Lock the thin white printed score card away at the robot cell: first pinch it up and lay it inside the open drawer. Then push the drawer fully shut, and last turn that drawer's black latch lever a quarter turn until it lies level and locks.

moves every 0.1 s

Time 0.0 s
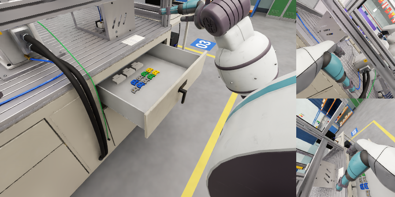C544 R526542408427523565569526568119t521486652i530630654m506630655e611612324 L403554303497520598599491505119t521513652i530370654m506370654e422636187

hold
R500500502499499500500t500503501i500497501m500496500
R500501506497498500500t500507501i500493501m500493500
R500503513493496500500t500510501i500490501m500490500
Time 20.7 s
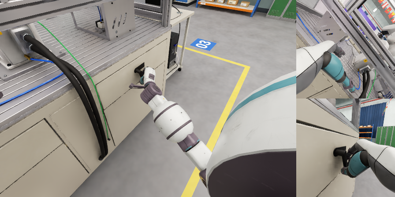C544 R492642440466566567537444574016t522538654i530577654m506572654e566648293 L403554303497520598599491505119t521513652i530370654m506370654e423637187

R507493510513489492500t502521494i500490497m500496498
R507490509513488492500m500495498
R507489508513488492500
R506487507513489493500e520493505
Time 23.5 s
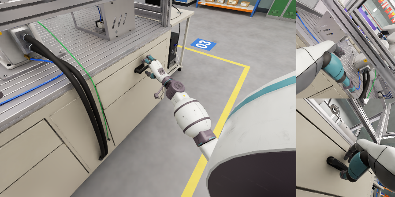C544 R498627444449539577478408532048t523523652i530592655m506591655e575646294 L403554303497520598599491505119t521513652i530370654m506370654e423637187

R519497482499500500500t500490500i500513500m500512500e524498485
R523492478497500498500t498490501i500512500m500511500e551487489
R525486475495500497500t498490501i500511500m500511500
R524482475495500497500t499490501i500511500m500511500
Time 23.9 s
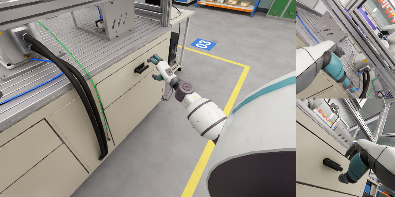C544 R508622434451544575476410537075t521510653i530608655m506605655e597639290 L403553303497519598599491505119t521513652i530370654m506370654e422637187

R522482475494500496500t500490500i500511500m500511500
R520482476494499496500t500489500i500511500m500511500e572444511
R520482477494499496500t500489500i500509500m500511500e557447507
R519485480495500496500t500488500i500511500m500511500e546452504
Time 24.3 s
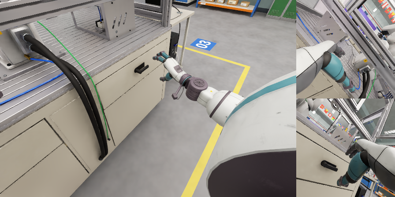C544 R517615424453553570471415545103t521497653i530621655m506619655e628616293 L403553303497519598599491505119t521513652i530370654m506370654e422637187

R513489486497500497500t500489499i500509499m500511500e532463504
R507494492498500499500t500492499i500507499m500510500e517478502
R502497497e507491501
Rt500498499e502498501
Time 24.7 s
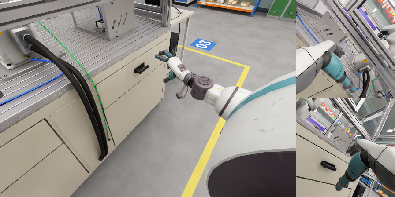C544 R520612421454556569470417547119t521487652i530630654m505630655e637605294 L403554303497520598599491505119t521513652i530370654m506370654e423636187

hold
hold
R501500500t500499500
hold
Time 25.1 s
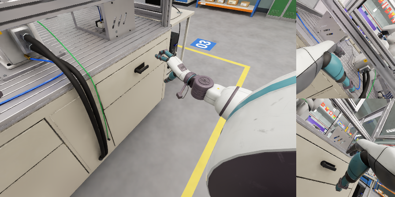C544 R520612421454556569470417547119t521486652i530629654m505630655e637605295 L403553303497520598599491505119t521513652i530370654m506370654e422636188

hold
hold
hold
hold
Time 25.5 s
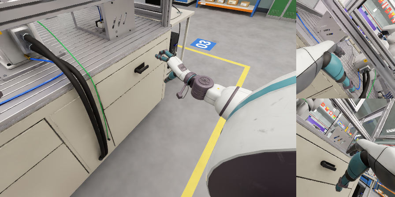C544 R520612421454556569470417547119t521486652i530629654m505630655e637605294 L403553303497520598599491505119t521513652i530370654m506370654e422636188

hold
hold
hold
hold
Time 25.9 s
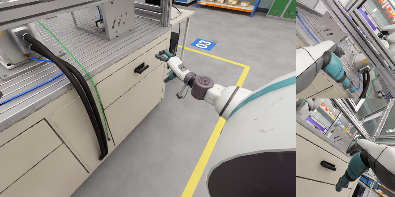C544 R520612421454556569470417547119t521486652i530629654m505630655e637605294 L403553303497520598599491505119t521513652i530370654m506370654e422636188

done
